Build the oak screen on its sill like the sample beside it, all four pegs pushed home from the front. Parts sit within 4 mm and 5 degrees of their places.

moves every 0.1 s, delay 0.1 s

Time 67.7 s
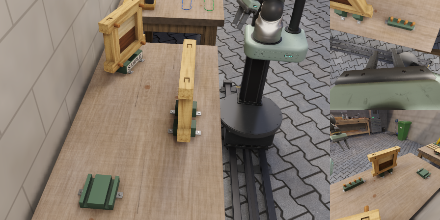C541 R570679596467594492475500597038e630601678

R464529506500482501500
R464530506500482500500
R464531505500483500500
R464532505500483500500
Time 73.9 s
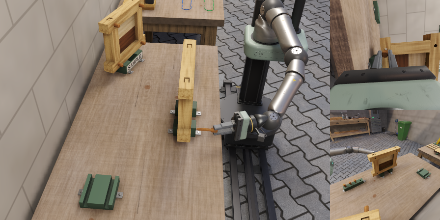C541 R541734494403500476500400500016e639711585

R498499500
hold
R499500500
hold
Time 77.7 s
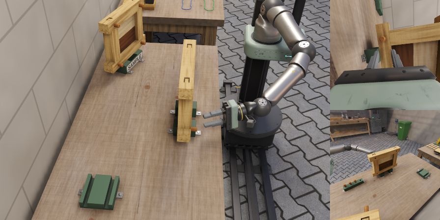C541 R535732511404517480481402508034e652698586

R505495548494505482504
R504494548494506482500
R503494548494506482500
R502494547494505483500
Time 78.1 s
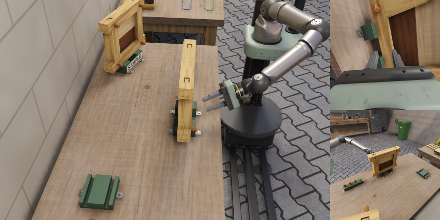C541 R537729532410541484457412519038e658672591

R501494547494505483500
R501494547494505482500
R500494548494505482500
R499494547494505482500
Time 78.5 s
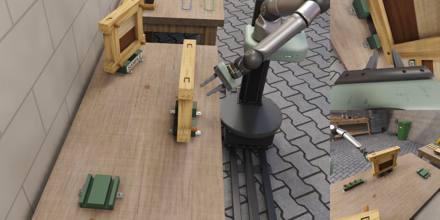C541 R537727550421559485439426529038e653651598

R497493548494505482500
R496493548494505483500
R496493547494505483500
R496493547494505482500
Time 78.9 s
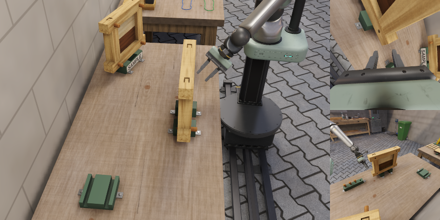C541 R536724571438577484425447540038e635625616

R494492548494505482500
R493492547494505482500e463476555
R493491547494505483500e474484547
R493492545494505483500e478489541
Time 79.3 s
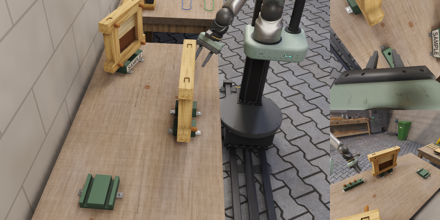C541 R534721592459589480418473550038e616611641

R492494543494504484500e481493534
R491500535495503486500
R492506526497503489500
R493510514498502493500
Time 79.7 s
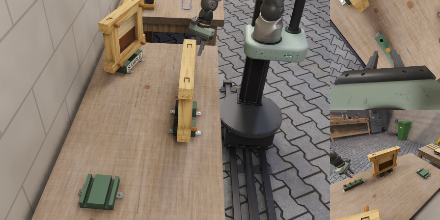C541 R530720610479594474418497557038e606608656

R496511505
R498507501
R500502500
hold
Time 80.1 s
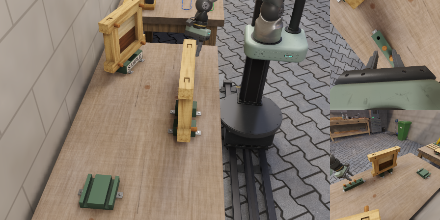C541 R529723611481595473418500557038e603609655

hold
R499509498
R498518495
R497523494
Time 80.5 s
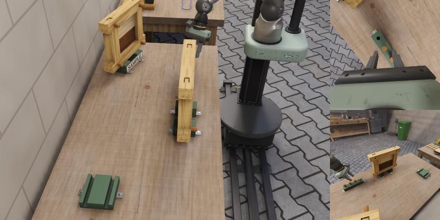C541 R529725611481595473418500557038e602609655

R496522495
R497518496
R498512498
R499505499
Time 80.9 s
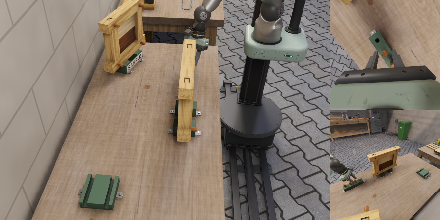C541 R527734609481595474418500557038e595614650

hold
hold
R500500500500500500462
hold
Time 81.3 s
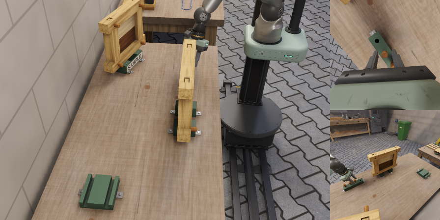C541 R527735609481595473418500557033e595614650

hold
hold
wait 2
R500491500
R500481500
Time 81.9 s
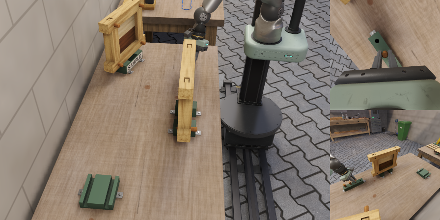C541 R527733609481595473418500557016e596613651

R501469499
R502461497501499501500
R508468491504497506500
R512481484507495511500
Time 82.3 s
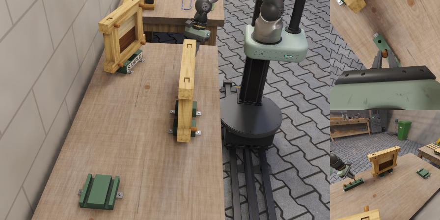C541 R528720608480594474417497556016e603610653

R515493480508493514500
R515501481509493515500
R514504480509493515500
R513504479508493514500
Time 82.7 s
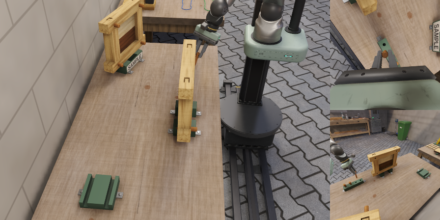C541 R534718599462591483415473546016e614608650

R512504479508493514500
R512505479508493514500
R512505479509493515500
R511504479509493515500
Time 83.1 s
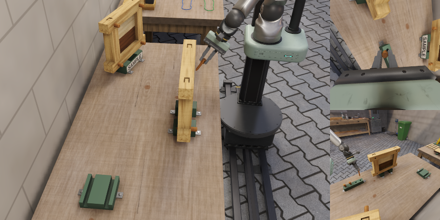C541 R540720590445583489419451532016e627611637

R511504479508493515500
R509505479508493514500
R509506479508493514500
R508507479508493515500
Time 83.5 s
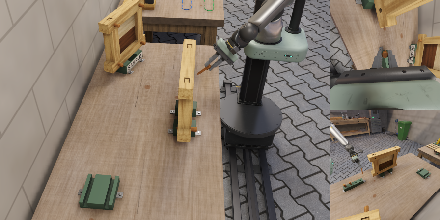C541 R545722580427568492431429514016e652628616

R507507479509493515500
R506507479509493515500
R506507479508493514500
R506507478508493514500
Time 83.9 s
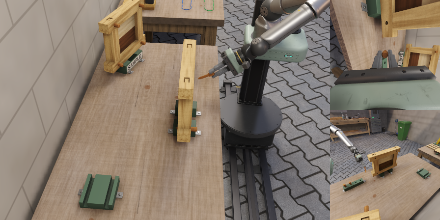C541 R548725571415551491449414497016e671651605

R504509479508493515500
R504510479508492515500
R503509479508493514500
R502509479508493514500
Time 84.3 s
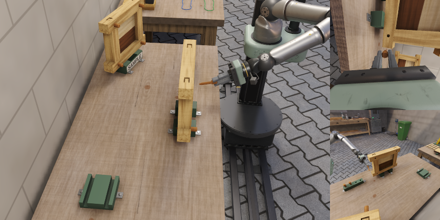C541 R549729562407535487467407483016e681671601

R502510479508493514500
R501510481508494513500
R496508484507495511500
R492506488505495509500
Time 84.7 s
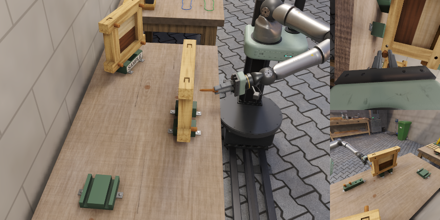C541 R550733554403518481489405470016e686697600

R489505494503497505500
R490502498501499502500
R494500500500499501500
hold
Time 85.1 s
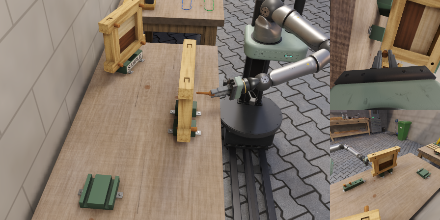C541 R545734551403511478497406466016e683710600

hold
hold
R495500501
R490500501
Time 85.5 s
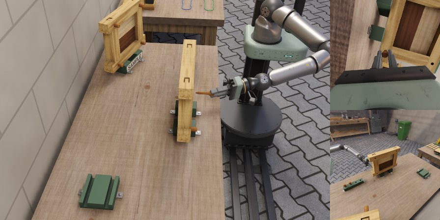C541 R544734551403511477497406466016e683711600

R489500501
R490500501
R487500501
R484500501
